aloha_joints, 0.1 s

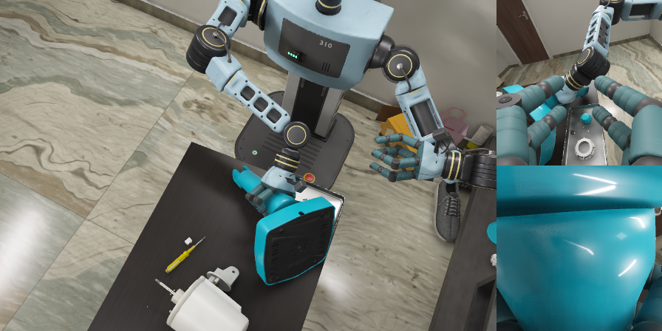R joints 106 -1 -106 83 -133 69 -39, 604 104 84, 84 9 -53, 43 -70 57, 19, tips 19 -19 109, 19 16 109, -19 11 106, -19 -10 105. L joints 39 46 18 100 -57 101 -138, 416 275 270, 16 -96 -22, -96 -10 -28, 29, tips 19 22 131, 19 -23 131, -19 -22 131, -19 22 131. Torso joints 449. Camera 1023 210 1157, -44 -17 -88, -46 89 5
[0.684, 0.795, 0.319, 1.753, -0.990, 1.763, -2.412, 0.26, 0.019, 0.022, 0.131, 0.019, -0.023, 0.131, -0.019, -0.022, 0.131, -0.019, 0.022, 0.131, 1.847, -0.015, -1.847, 1.451, -2.314, 1.208, -0.681, 0.17, 0.019, -0.019, 0.109, 0.019, 0.016, 0.109, -0.019, 0.011, 0.106, -0.019, -0.010, 0.105, 0.449]

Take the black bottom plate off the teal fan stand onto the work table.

[0.643, 0.814, 0.319, 1.805, -0.993, 1.700, -2.253, 0.26, 0.019, 0.022, 0.131, 0.019, -0.022, 0.132, -0.019, -0.022, 0.131, -0.019, 0.023, 0.131, 1.866, -0.004, -1.827, 1.458, -2.297, 1.213, -0.693, 0.04, 0.019, -0.009, 0.102, 0.019, 0.001, 0.096, -0.019, -0.002, 0.093, -0.019, 0.003, 0.093, 0.449]
